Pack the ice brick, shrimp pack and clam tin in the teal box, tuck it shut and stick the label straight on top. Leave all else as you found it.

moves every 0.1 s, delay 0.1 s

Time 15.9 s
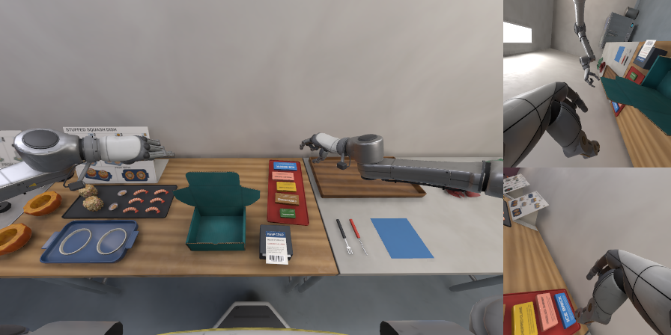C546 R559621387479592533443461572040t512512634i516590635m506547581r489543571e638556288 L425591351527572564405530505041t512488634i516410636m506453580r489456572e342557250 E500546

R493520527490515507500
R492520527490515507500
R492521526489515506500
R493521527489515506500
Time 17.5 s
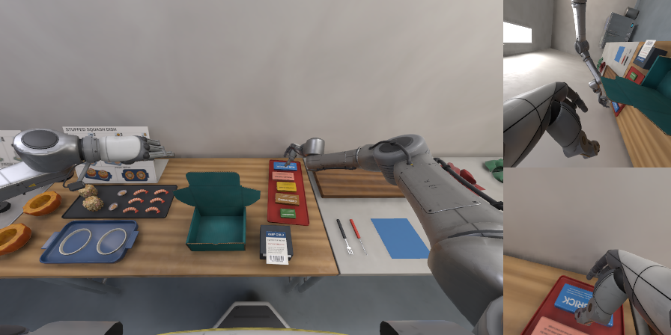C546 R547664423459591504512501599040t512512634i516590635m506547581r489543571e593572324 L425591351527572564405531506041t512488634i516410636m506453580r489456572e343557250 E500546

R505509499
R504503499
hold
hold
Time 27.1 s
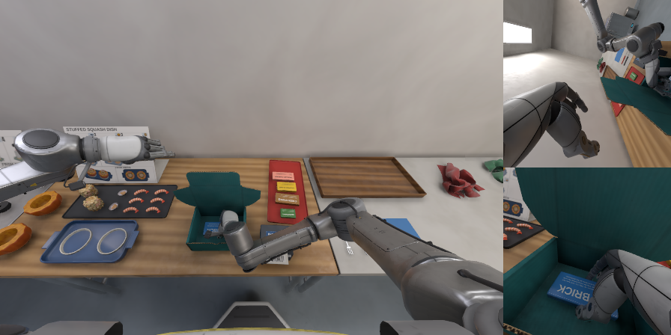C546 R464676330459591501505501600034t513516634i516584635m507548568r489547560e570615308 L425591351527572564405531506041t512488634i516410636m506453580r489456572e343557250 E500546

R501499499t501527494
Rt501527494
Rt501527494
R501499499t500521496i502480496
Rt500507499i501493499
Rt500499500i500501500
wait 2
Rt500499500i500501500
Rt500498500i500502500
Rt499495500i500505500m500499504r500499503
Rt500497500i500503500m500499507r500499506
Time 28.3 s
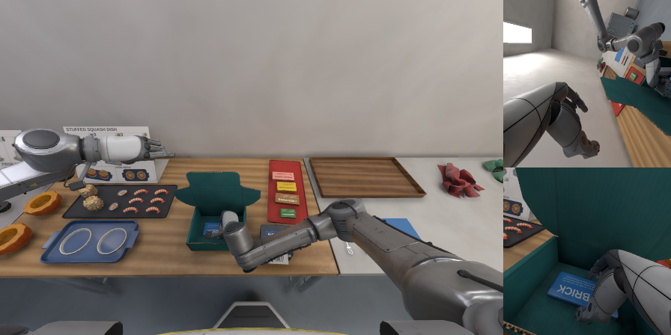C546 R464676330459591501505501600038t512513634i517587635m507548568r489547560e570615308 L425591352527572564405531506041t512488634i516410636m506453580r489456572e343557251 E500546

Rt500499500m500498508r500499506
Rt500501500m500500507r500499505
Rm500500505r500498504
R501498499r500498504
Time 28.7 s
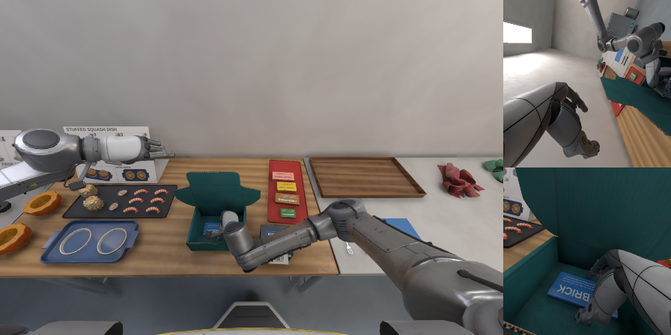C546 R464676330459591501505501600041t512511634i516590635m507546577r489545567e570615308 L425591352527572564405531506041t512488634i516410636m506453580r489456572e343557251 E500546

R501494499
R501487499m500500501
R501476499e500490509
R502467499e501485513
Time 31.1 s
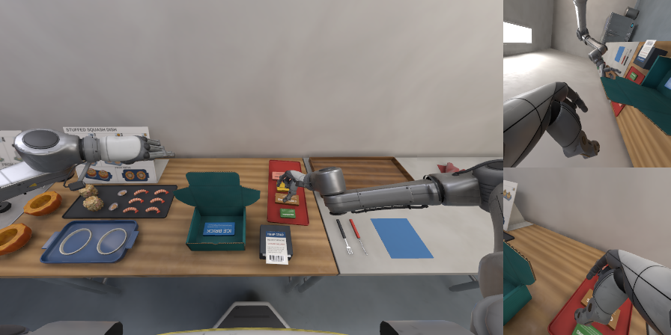C546 R531645358460591493485501599041t512511634i516590635m507547580r489543571e628565300 L425591352527572564405531506041t512488634i516410636m506453580r489456572e342557250 E500546

R513505552500510500500e483504517
R513506552501510499500e481505518
R513507551501510499500e479507518
R512507550501510499500e477508518
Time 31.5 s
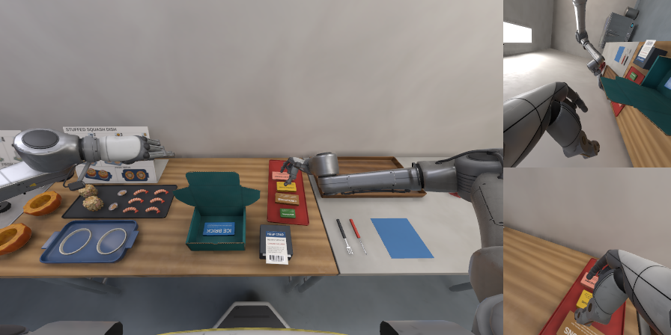C546 R536648381459591498498501600041t512511634i516590635m507547580r489543571e622565306 L425591351527572564405530505041t512488634i516410636m506453580r489456572e342557250 E500546

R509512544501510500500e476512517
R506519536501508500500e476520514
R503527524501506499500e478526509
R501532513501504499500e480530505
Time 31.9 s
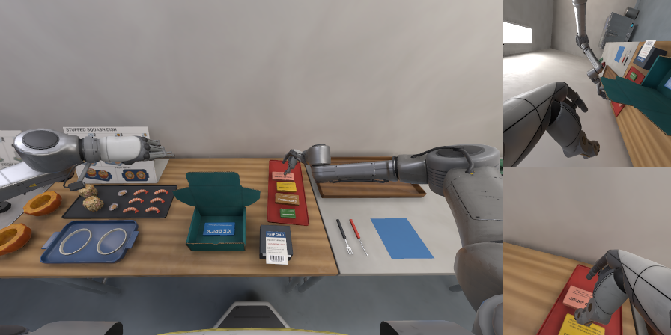C546 R541653400459591503510502599041t512511634i516590635m507547580r489543571e613570313 L425591351527572564405531505041t512488634i516410636m506453580r489456572e342557250 E500546

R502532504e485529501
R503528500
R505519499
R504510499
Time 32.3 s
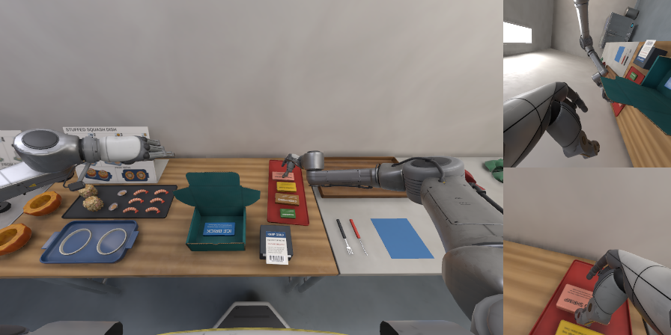C546 R541665404459591504513501599041t512511634i516590635m507547580r489543571e608580313 L425591351527572564405531506041t512488634i516410636m506453580r489456572e342557250 E500546

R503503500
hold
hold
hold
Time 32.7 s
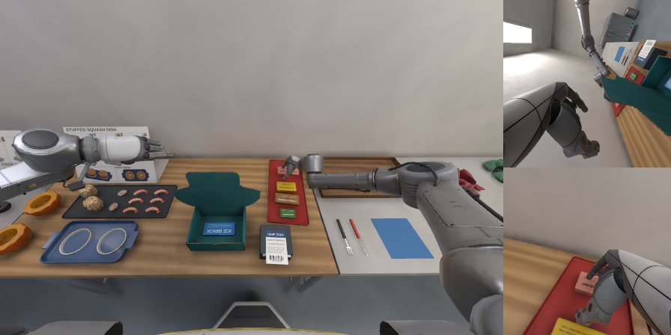C546 R542668405460591505514501599041t512511634i516590635m507547580r489543571e607582313 L425591351527572564405531506041t512488634i516410636m506453580r489456572e342557250 E500546

hold
R501499498
hold
R501499498
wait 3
R503499501t500501500i500499500
R506499505t500503500i500495500m500500499
R511499510t500499500i500499500m500501500
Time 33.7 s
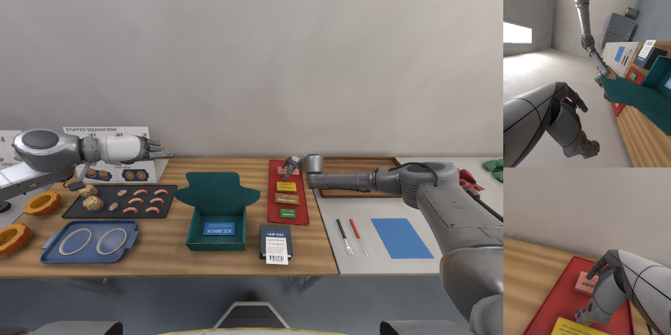C546 R543668405460591505514501599041t512511634i516590635m507547580r489543571e607582313 L425591351527572564405531506041t512488634i516410636m506453580r489456572e342557250 E500546

R515499514t500501500i500498500
R517499515i500502500m500500501
R516499515
R512499511
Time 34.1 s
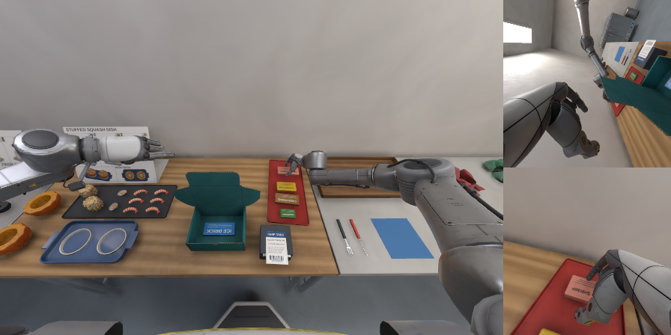C546 R548668410459591505514501599039t512513634i516588635m507547580r489543571e605580315 L425591351527572564405531506041t512488634i516410636m506453580r489456572e342557250 E500546

R508498507
R505498503
hold
hold
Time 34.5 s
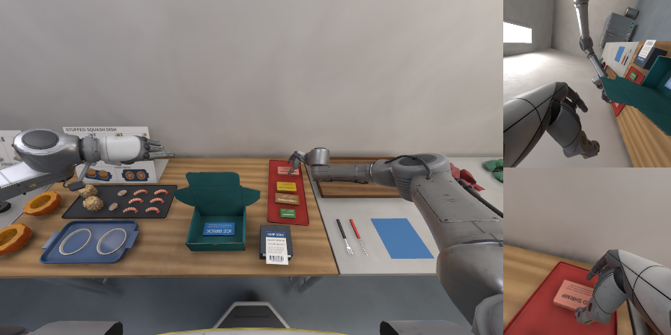C546 R552668414459591505513501599039t512513634i516589635m507547581r489543571e603579316 L425591351527572564405531506041t512488634i516410636m506453580r489456572e342557250 E500546

hold
R501502499
R501506500
R501510500
R500512499
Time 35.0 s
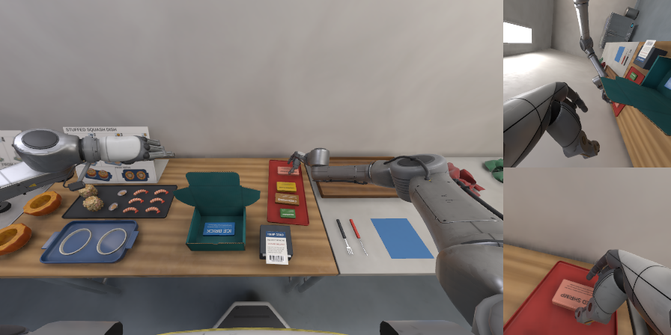C546 R552670414460591505514501599039t512513634i516589635m507547581r489543571e603580317 L425591351527572564405531506041t512488634i516410636m506453580r489456572e342557250 E500546

R500511499
R501509499
R501507498
R501504498
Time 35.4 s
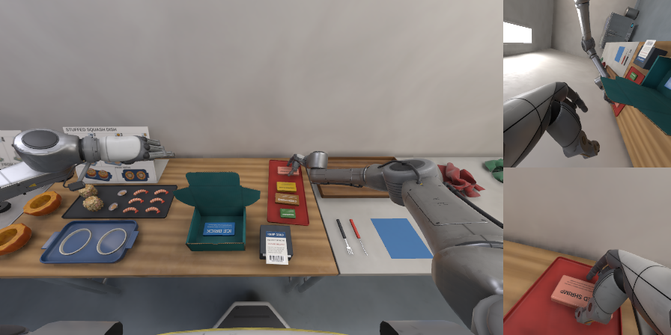C546 R552674415460591505514501599039t512513634i516589635m507547581r489543571e600584316 L425591351527572564405531506041t512488634i516410636m506453580r489456572e342557250 E500546

hold
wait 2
Rt500501500i500497500
Rt501505500i500495500
Rt502508500i500495500
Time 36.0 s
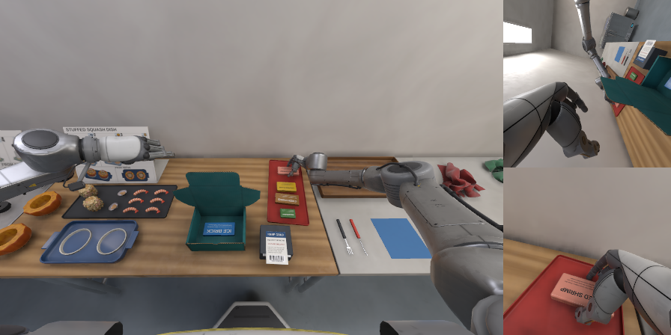C546 R552676415460591505514501599039t512513634i516589635m507547581r489543571e600585316 L425591351527572564405531506041t512488634i516410636m506453580r489456572e342557250 E500546

Ri500495500
Rt499502500i500493500m500500499
Rt501515498i502480497m500500497r500501497
Rt502528494i504469492m500500496r500500497
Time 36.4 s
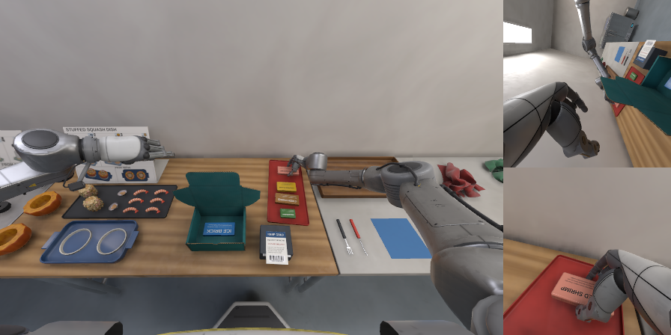C546 R552676415460591505514501599033t513516634i516585636m507547580r489543571e600585316 L425591351527572564405531506041t512488634i516410636m506453580r489456572e342557250 E500546

Rt503533492i504468491r500500497
Rt503536491i503466490m500500497r500500497
Rt503535491m500500497r500500497
Rt503535491m500500497r500500497
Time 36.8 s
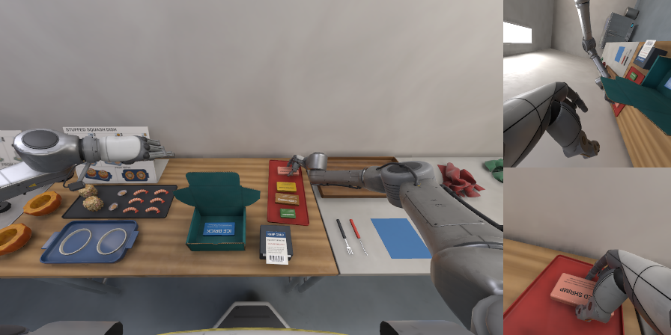C546 R552676415460591505514501599032t513517634i517582635m507547576r489544567e600585316 L425591351527572564405531506041t512488634i516410636m506453580r489456572e342557250 E500546

Rt503532492i504468491m500500497r500501497
R501498499t502529493i504471493m500500497r500501497
R501494499t502527494i504473494m500500497r500501497
R501487498t502525495i503475495m500500497
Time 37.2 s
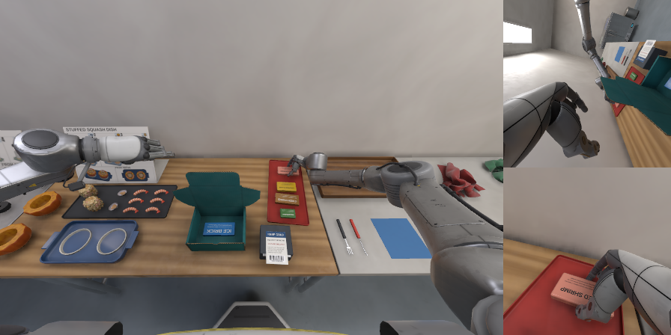C546 R552676415460591505514501599032t513517634i516582635m507547572r489545563e600585316 L425591351527572564405531506041t512488634i516410636m506453580r489456572e342557250 E500546

R501479498t501524495i502476494m500501497r500501498
R500471498500499500500t501523496
R500464497t501523496i502477495r500502499e509466506
R498461492500498500500t501524495i502477495e512463504
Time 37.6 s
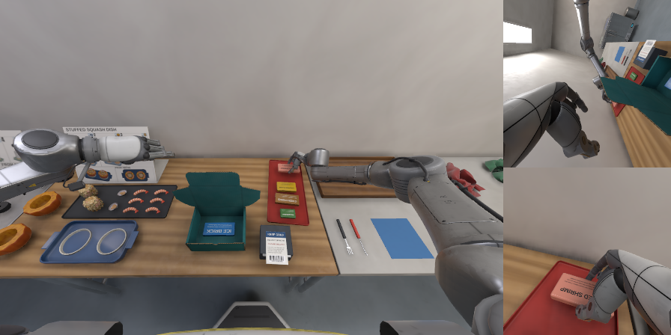C546 R552668415460591505514500599033t513517634i517582635m507548568r489546560e603579316 L425591351527572564405531506041t512488634i516410636m506453580r489456572e342557250 E500546

R496463483500497500500t502526495i503476495
R493471471499496500500t502527494i503475494
R489481460499494501500t502528494i503473494
R486490452499493501500t502529494i502473493
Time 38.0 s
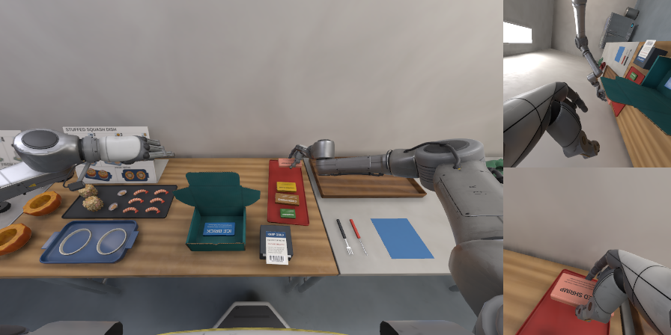C546 R550653408460592504510500599033t513517634i517582636m507548568r489547560e612567315 L425591351527572564405531506041t512488634i516410636m506453580r489456572e342557250 E500546

R484495447499493501500t502529494i502472493
R483497445499493501500t502529494e519501483
R483498444500493500500t502528494e517501484
R483498444500493500500t502528494i503473493
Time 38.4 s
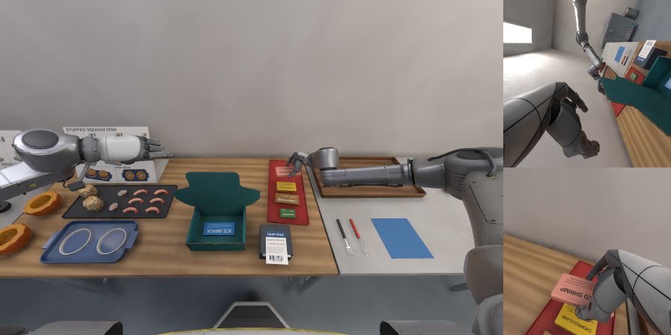C546 R543650388460591500501500600032t513517634i516582635m507548568r489547560e621566307 L425591351527572564405531506041t512488634i516410636m506453580r489456572e342557250 E500546

R483499443499492501500t502527494
R483498444499492501500t502527494
R483498444499493501500t502527494i503474494e509504488
R483499444499493501500t502528494e507506489
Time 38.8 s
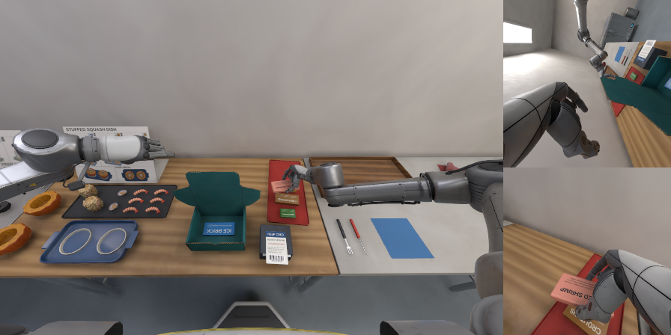C546 R536649365460592497492500600033t513517634i517582635m507548568r489547560e628568299 L425591351527572564405531506041t512488634i516410636m506453580r489456572e342557250 E500546

R482500444499493500500t502528494e506508490
R482501445499493500500t502527494e503511492
R481501447499493500500t502527494e501512494
R477502452499494501500t502527494e496517498
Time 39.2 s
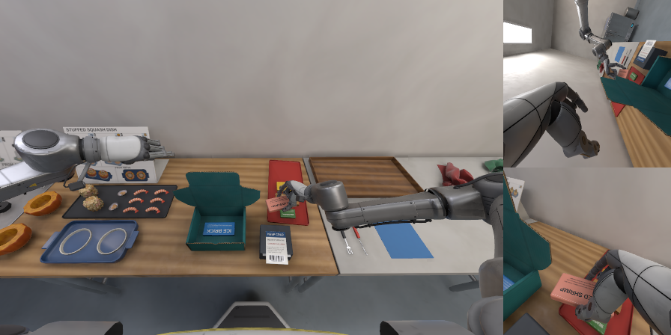C546 R528649343461592493483500598032t513517634i517582636m507548568r489547560e631572294 L425591352527572564405531506041t512488634i516410636m506453580r489456572e342557250 E500546

R471501462t502528494i502473493e487521507
R462502473t502527494e476525518
R454502485t502527494e464527526
R447502494500501500500t502527495i503474494e454528531
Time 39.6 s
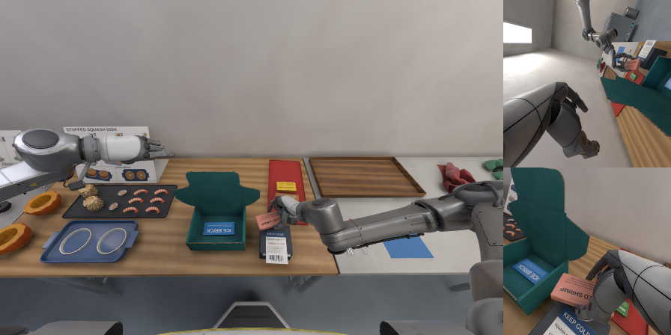C546 R516650327460591490478501598032t513517634i516582635m507548568r489547560e626581297 L425591352527572564405530506041t512488634i516410636m506453580r489456572e342557251 E500546

R445501498500502500500t502527495e448527531
R445502499500504500500t502526495e445527527
R447502500500506500500t502526495i503475494e443526522
R450502501501509500500t502526494e442525517
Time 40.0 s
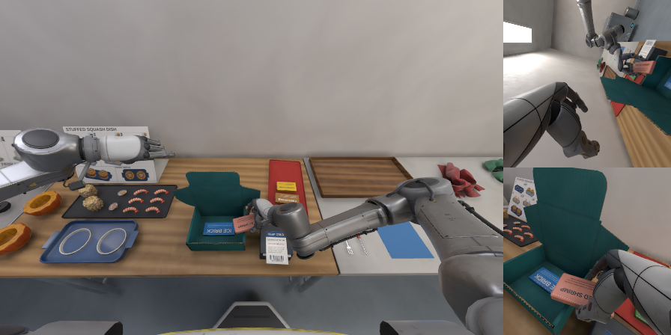C546 R493652326460591491481501598033t513516634i516582635m507548568r489547560e606592309 L425591352527572564405531505041t512488634i516410636m506453580r489456572e343557250 E500546

R453502503501511500500t502526494e442524512
R457502504501512500500t502527494e445522507
R463502504500511500500t502529494i503472493e451519503
R472502503500509500500t502529494e461514501
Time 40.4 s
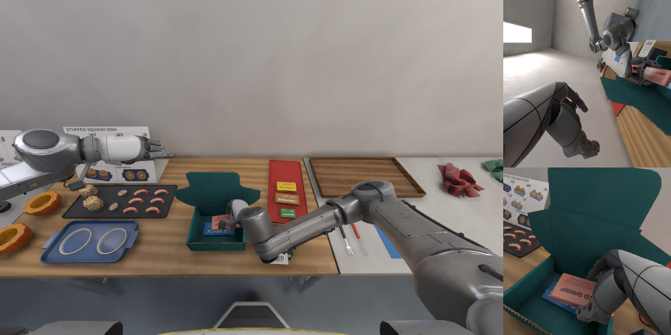C546 R473653328459591497495501600033t513517634i517582635m507548568r489547560e582603314 L425591351527572564405531505041t512488634i516410636m506453580r489456572e343557250 E500546

R481501501501507500500t502529494e473509500
R490499500t502528494i502473493
Rt502527494
Rt502527494
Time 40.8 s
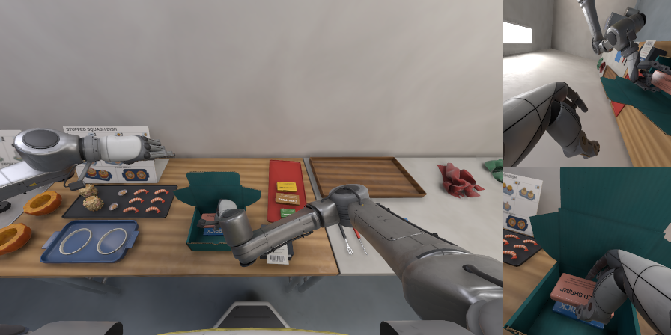C546 R464654329460592501505501600032t513517634i517582635m507548568r489547560e571607315 L425591351527572564405531505041t512488634i516410636m506453580r489456572e343557250 E500546

Rt502527495i503474494
Rt502527495
Rt502526495
Rt502526495i503475494
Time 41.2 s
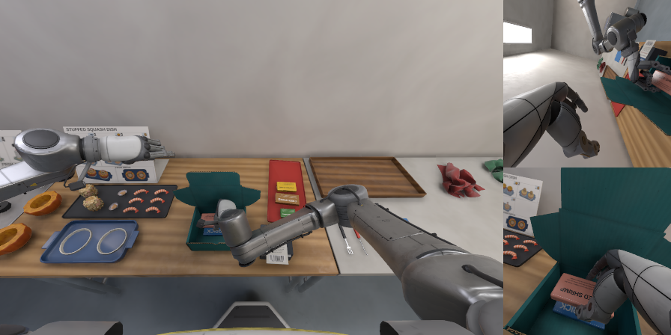C546 R463654329460591502505500600033t513516634i517582635m507548568r489547560e570607315 L425591351527572564405531506041t512488634i516410636m506453580r489456572e343557250 E500546

R501499500t502527495
Rt502527495i502475494
Rt502527495i502474494
Rt502527494
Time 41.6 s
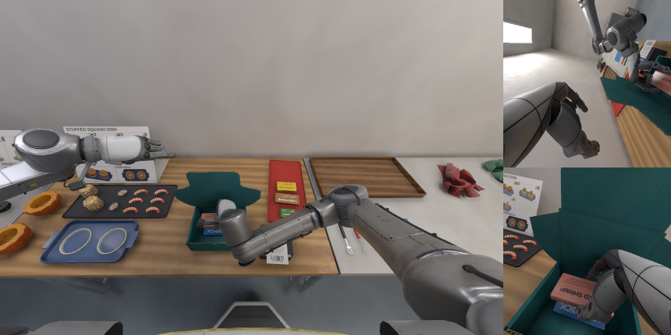C546 R463654329460591502505500600033t513516634i517582635m507548568r489547560e570607315 L425591351527572564405531506041t512488634i516410636m506453580r489456572e343557250 E500546

Rt502527494
R501500499t502527494
R502503499500501500500t502528494
R502509498500502500500t502528494
R502517498t502527494
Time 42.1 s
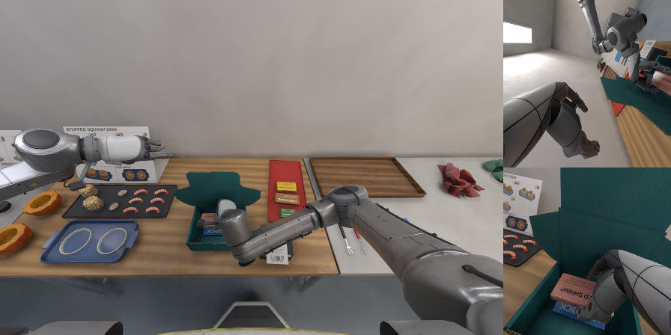C546 R463655330460591502506501600032t513517634i517582635m507548568r489547560e570607314 L425591351527572564405531506041t512488634i516410636m506453580r489456572e343557250 E500546

R502524498500501501500t502527494e500510492
R502527498t502527494e500510492
R502526499t502527494e499509493
R502520499t502527495
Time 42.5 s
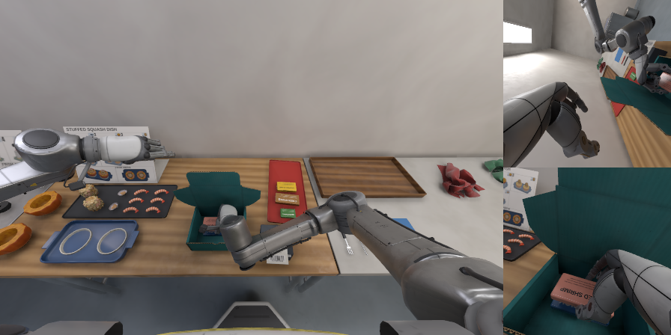C546 R464664329459591502507501600032t513517634i517583636m507548568r489547560e570612311 L425591351527572564405531506041t512488634i516410636m506453580r489456572e343557251 E500546

R501514498500500500500t502526495
R501508498t502526495
R501504499t502526495
Rt502526495i502475494
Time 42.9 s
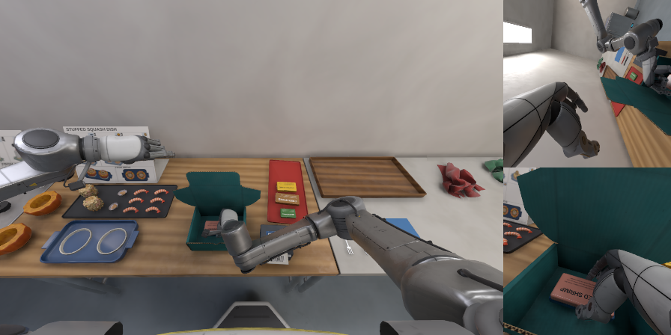C546 R464671329459591502507501600033t513517634i517582636m507548568r489547560e570614309 L425591351527572564405531506041t512488634i516410636m506453580r489456572e343557250 E500546

R501500499t502526495
R501499499t502526495
Rt502525495
R501499499t501519497i502481497
Rt501507499i501494499
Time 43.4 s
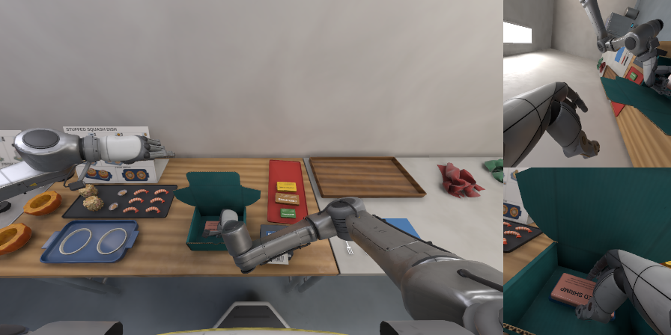C546 R464672329459591502507501600033t513516634i516583636m507548568r489547560e570615308 L425591352527572564405531506041t512488634i516410636m506453580r489456572e343557251 E500546

Rt500499500i500501500
hold
Rt500499500
Ri500501500
Rt500498500i500502500
Rt499495500i500506500m500499503r500498503
Rt499497500i500505500m500500506r500497507
Rt500499500i500502500m500500506r500497507
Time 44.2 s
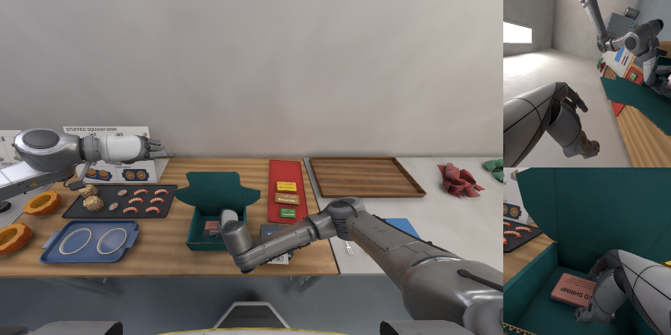C546 R464672329459591502507501600041t512511634i516589636m507547570r489546562e570615308 L425591352527572564405531506041t512488634i516410636m506453580r489456572e343557251 E500546

Rt500501500m500500507r500499506
Rm500499506r500500504
R501498499r500500503
R501493499m500500502
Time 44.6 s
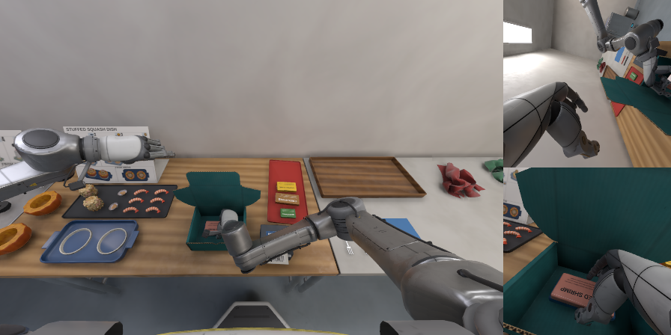C546 R464672329459591502507501600041t512512634i516590636m507547579r489544570e570615308 L425591352527572564405531506041t512488634i516410636m506453580r489456572e343557251 E500546

R501487499
R502477499r500500501e500489509
R504468498500499500500e502484512
R511465498500497500500e512481513
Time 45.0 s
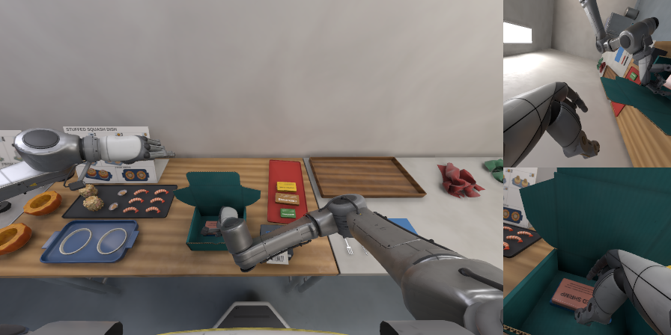C546 R464665329459591503507501600041t512512634i516590636m507547580r489544571e570613310 L425591352527572564405531506041t512488634i516410636m506453580r489456572e343557251 E500546

R520466497500494500500e524479512
R533473496500490500500e540475508
R544481494500487500500e553472502
R552488494500487500500e561470495
